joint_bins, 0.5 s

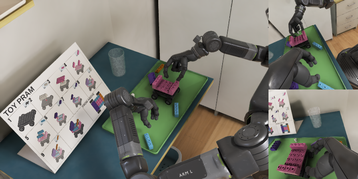R joints 27 41 -24 116 58 -60 60, 478 -117 61, -3 76 -65, 99 -5 -10, 44, tips 15 17 124, 24 76 125, 6 76 125, -10 40 66, -21 39 59. L joints 61 42 -50 97 100 -88 -30, 420 143 72, -27 0 -96, -12 99 4, 29, tips 15 -25 125, 24 -69 126, 6 -69 125, -10 -40 67, -22 -39 60. Torso joints 264. Base. Camera -26 767 1034, 44 -54 -71, -82 -57 -8

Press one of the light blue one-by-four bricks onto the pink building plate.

128 128 128 128 128 128 128 119 128 128 128 128 128 128 128 128 128 128 128 128 128 128 128 127 133 131 128 139 103 54 77 128 128 128 128 128 128 128 128 128 128 128 128 128 128 128 128 128 128 128
